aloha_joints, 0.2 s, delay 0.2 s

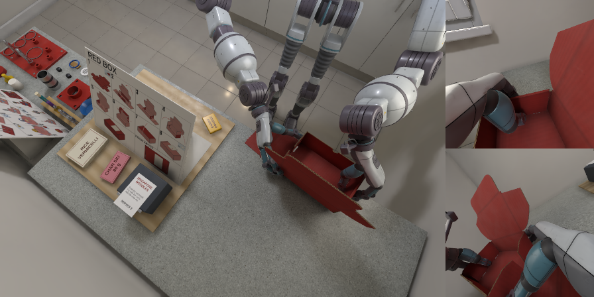R joints 33 32 -55 93 21 -10 95, 670 64 893, 13 93 -34, 99 -13 3, 119, tips 20 -19 148, 30 144 144, 6 137 150. L joints 29 21 -25 98 -12 -97 104, 720 272 890, 37 -9 -92, -21 -98 1, 14, tips 23 -45 151, 29 -78 154, 6 -80 153. Torso joints 568. Base. Camera 1010 -28 1620, -33 -17 -93, -41 91 -2
[0.514, 0.364, -0.439, 1.710, -0.211, -1.685, 1.814, 0.12, 0.023, -0.045, 0.151, 0.029, -0.078, 0.154, 0.006, -0.080, 0.153, 0.583, 0.553, -0.963, 1.627, 0.369, -0.171, 1.663, 1.00, 0.020, -0.019, 0.148, 0.030, 0.144, 0.144, 0.006, 0.137, 0.150, 0.568, 0.000, 0.000, 0.000]

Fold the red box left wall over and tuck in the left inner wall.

[0.591, 0.364, -0.472, 1.738, -0.229, -1.834, 1.751, 0.39, 0.021, -0.023, 0.153, 0.030, -0.089, 0.154, 0.006, -0.091, 0.154, 0.579, 0.551, -0.961, 1.623, 0.367, -0.171, 1.663, 1.00, 0.021, -0.025, 0.145, 0.030, 0.141, 0.146, 0.006, 0.141, 0.148, 0.568, 0.000, 0.000, 0.000]
